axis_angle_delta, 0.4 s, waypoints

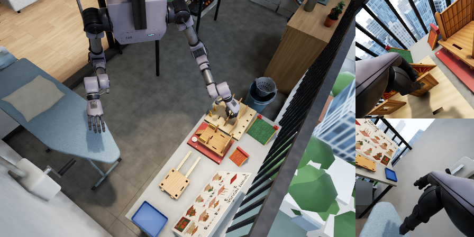R 418 -301 260, 39 -10 -91, 92 9 39, 96, tips 15 -12 123, 26 105 124, 5 106 125, -16 106 122, -40 102 103. L 431 503 81, 0 0 -100, -77 -64 0, 1, tips 15 -39 124, 21 -56 125, 5 -55 125, -11 -40 65, -27 -38 58. Base. Camera 1121 -120 1381, -49 18 -85, 25 97 6

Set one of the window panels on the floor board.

right position: 0.0 0.0 0.0; thumb: 0.0 0.0 0.0; index: 0.0 0.0 0.0; middle: 0.0 0.0 0.0; ring: 0.0 0.0 0.0; little: 0.0 0.0 0.0
left position: -0.2 -1.3 3.5; gripper: 0.0; thumb: 0.4 -3.1 -1.5; index: -0.1 1.7 -0.7; middle: 0.0 1.4 -0.7; ring: 0.0 0.0 -0.4; little: 0.0 0.0 -0.3
base: 0.0 0.0 0.0
